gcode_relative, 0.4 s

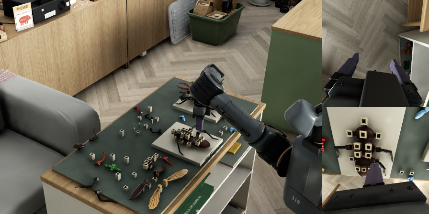R 51 -665 940, 0 1 -100, -78 -63 -1, 0. L 462 -37 707, 0 0 -100, 0 -100 0, 94. Base. Camera 1135 634 2110, -47 -70 -54, -84 55 2

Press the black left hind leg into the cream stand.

T1 G91 G1 X4.9 Y-4.5 Z5.4 A-0.8 B0.2 C1.7 S5.0
